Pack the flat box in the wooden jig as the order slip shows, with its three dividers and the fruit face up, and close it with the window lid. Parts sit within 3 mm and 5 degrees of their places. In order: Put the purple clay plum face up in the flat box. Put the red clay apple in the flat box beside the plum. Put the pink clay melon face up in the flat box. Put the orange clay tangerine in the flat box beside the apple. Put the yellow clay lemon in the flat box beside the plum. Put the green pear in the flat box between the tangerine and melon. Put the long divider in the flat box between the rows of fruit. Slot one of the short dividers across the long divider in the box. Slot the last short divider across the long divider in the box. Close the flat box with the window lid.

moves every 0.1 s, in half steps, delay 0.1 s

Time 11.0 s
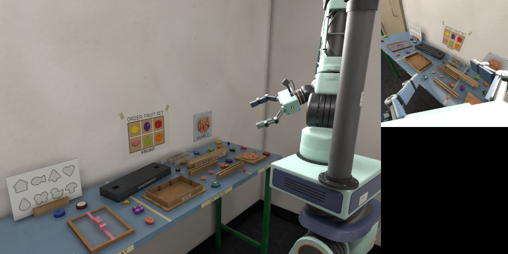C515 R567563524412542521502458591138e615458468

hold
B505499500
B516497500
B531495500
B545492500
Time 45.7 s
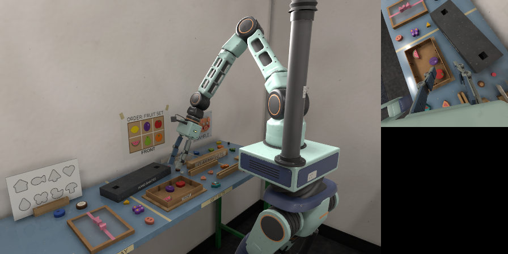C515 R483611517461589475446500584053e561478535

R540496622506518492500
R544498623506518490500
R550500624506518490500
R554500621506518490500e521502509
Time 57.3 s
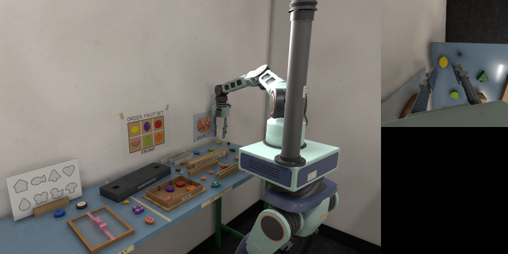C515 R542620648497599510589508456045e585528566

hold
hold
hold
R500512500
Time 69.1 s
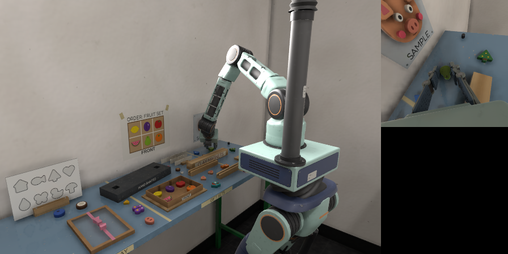C515 R528626615513564576598500482033e554501551

R483454436500530500500e473474472
R468458409500548500500e445492468
R455468387500562498500e425512469
R446478379500566498500e420532474
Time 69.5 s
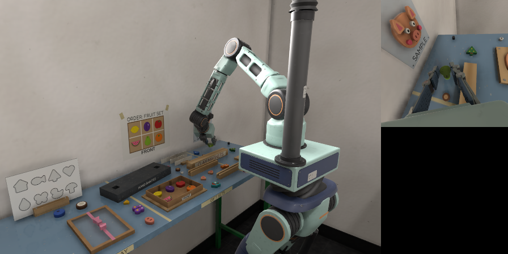C515 R524617602529564571593501462033e549497546

R446484377500566498500e422544475
R446488377500566498500e426550475
R443490374498568500500e430554476
R443494372500568500500e436556474
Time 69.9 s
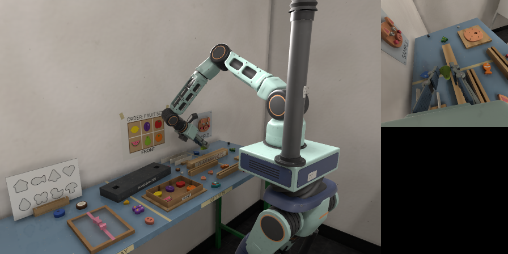C515 R513613576558564549564500423033e533505540

R447498373500566498500e443558475
R451500372500562498500e451556477
R455500371500562500500
R459502370500562500500
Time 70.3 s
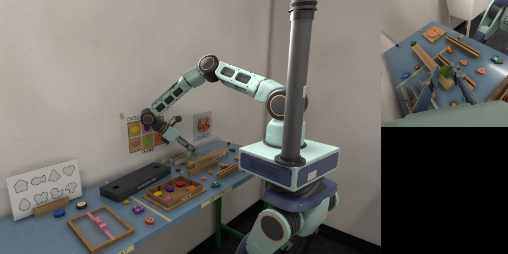C515 R499612545575564512516500401033e518518534

R463504369498562500500
R466506366498562500500
R474508366500562500500e501508506
R480512365500564500500e514496515
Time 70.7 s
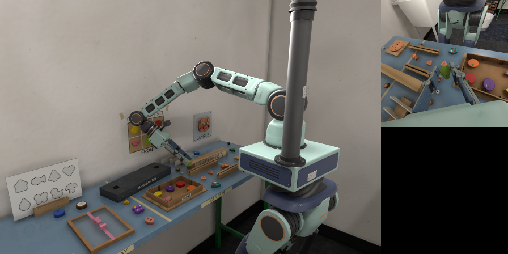C515 R491613517573565478471500404033e516522532

R486516372498562500500e522490522
R490520381498560500500e524486523
R492526405498550500500e522494522
R491528445500534500500e516502517
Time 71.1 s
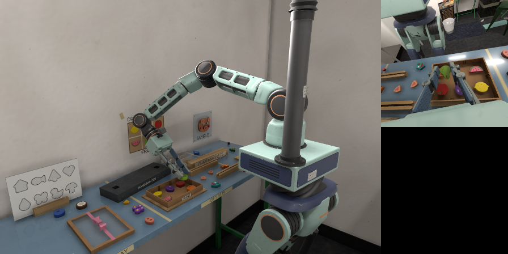C515 R489616490557564449433500425033e519520535

R492522473500520500500
R496512491
hold
hold
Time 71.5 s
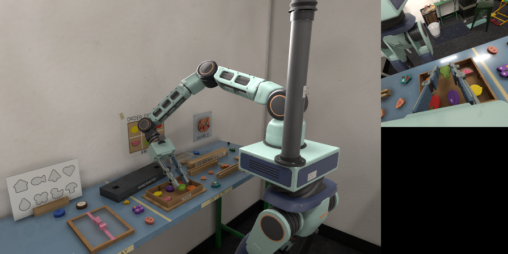C515 R487620485551564443425500434033e520521537

hold
hold
R500512500500502502500
R499526502
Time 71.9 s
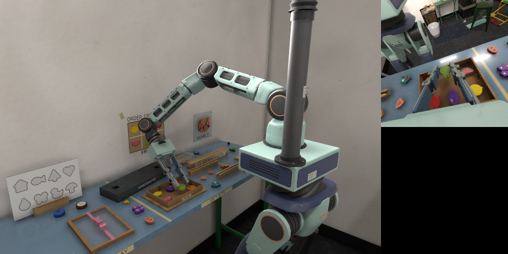C515 R487621485550565442424500434033e520521537

R499532502498502500500
R498530500
R500526500
R500520500
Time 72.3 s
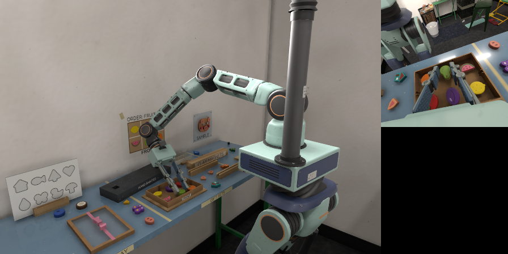C515 R487627485549564441424499435033e519526537

R502512500
R500504500500500500503
hold
hold
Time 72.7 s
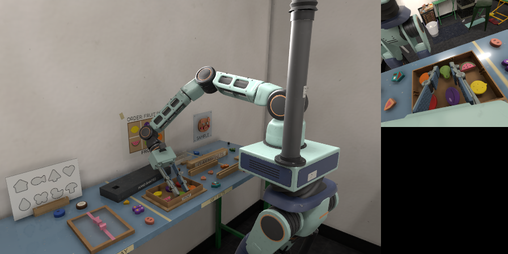C515 R487629485549564441424499435036e519527537

hold
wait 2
R500482500
R502464500
R506454499
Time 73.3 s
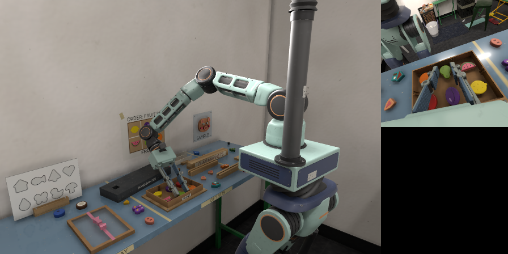C515 R487628485549564441424499435036e519526537

R508452500500504500500
R510452518500516500500
R509452545500528500486e563458540
R505460581498540500500
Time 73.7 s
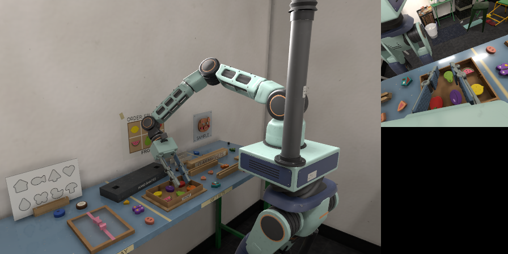C515 R489618486546565439421499439036e524517539

R499468607498550500500
R496478622499554502500
R497484626499556502500
R497490626499556502500e586502543
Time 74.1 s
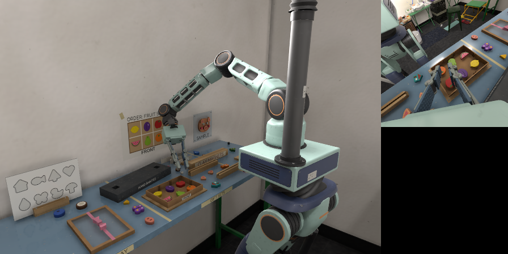C515 R489610508521565427405498470022e542511550

R496494629499554502500
R497500626499554502500
R497502626500556502500
R495504627500556502500
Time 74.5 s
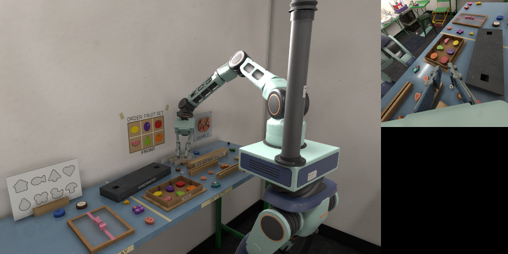C515 R489609536489564424401496511022e560511558

R494508629500556502500
R491514624500556502500e553522516
R489518624502554501500e547528516
R482524615502548501500e526532512
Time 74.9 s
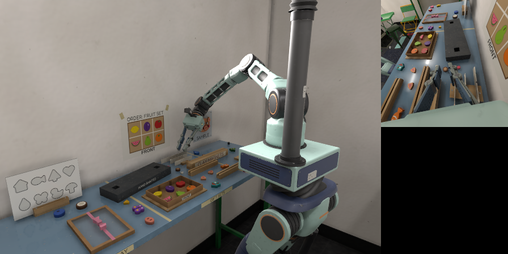C515 R487611567454564438417494555022e574517563

R477528600502540501500e509534510
R476530570502526501500
R479524540502514500500
R485514516
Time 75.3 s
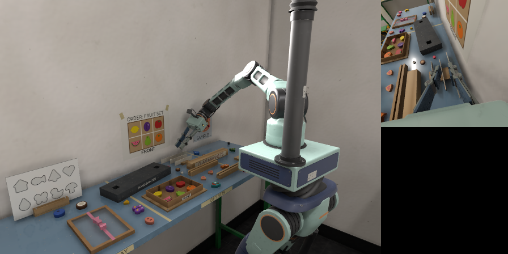C515 R483616586440564452433493574022e573525564

hold
hold
hold
hold
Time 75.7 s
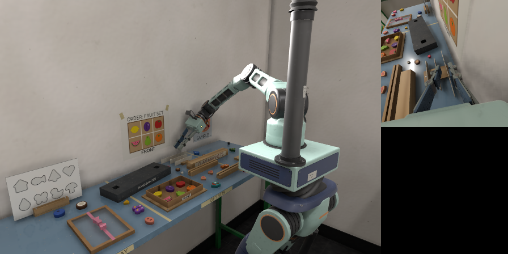C515 R482618587440564453434493575022e573525564

R496510501500500502500
R493522504
R491530504500500502500
R494530501
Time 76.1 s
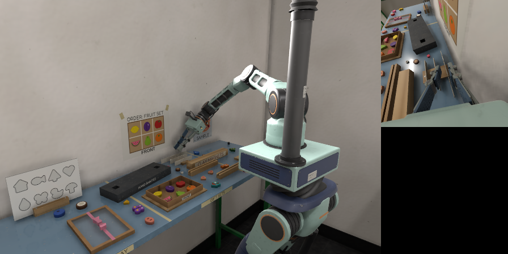C515 R481621588439564453434492575022e572529565

R498526500
R500520498502500500500
R500512500
R500504500
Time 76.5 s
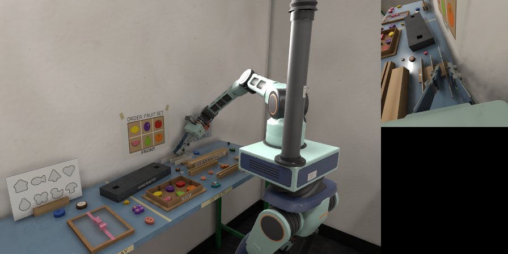C515 R481625588439564453434492574022e571532565

hold
hold
R500500500500500500478
hold
hold
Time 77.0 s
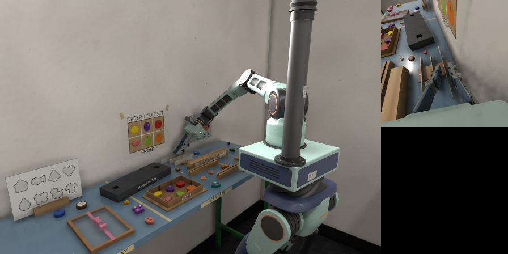C515 R481626588439564453434492574015e571532565

hold
hold
hold
R498490500
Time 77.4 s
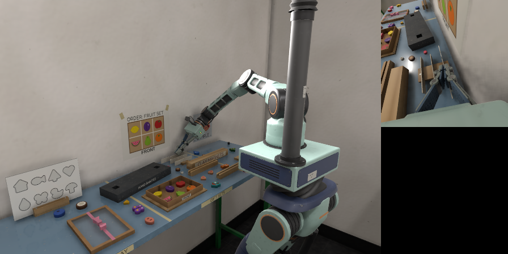C515 R481626588439564453434492574001e571532565

R499472502
R500450492
R501438471500500500500
R499442436498498499500
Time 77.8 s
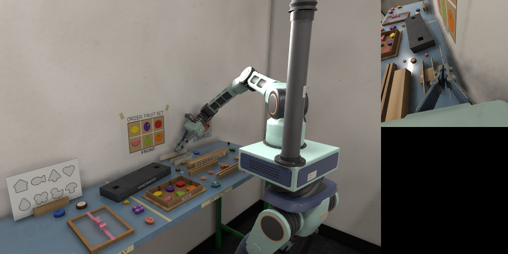C515 R481620587439564453434492575001e572527565

R500454403498496499500
R499466377498496499500e530428478
R503478366497496497500
R504488363495494497500
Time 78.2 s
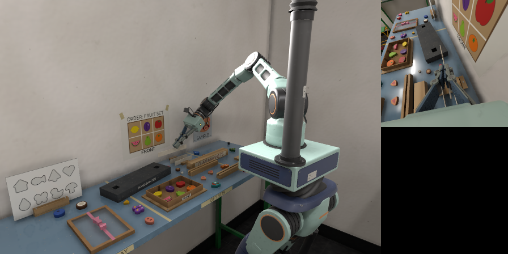C515 R480610564441565452433493574001e578507559

R505494365
R506500363496496499500
R509504364497496497500
R513508365497496497500
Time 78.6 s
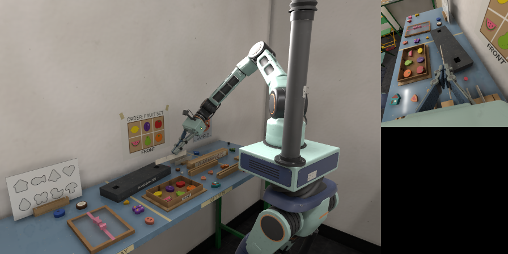C515 R481609535443564449431496572001e580500556

R515512367497496497500e505504503
R519518374496496499500e503522512
R519526382496496499500e496534517
R517530408
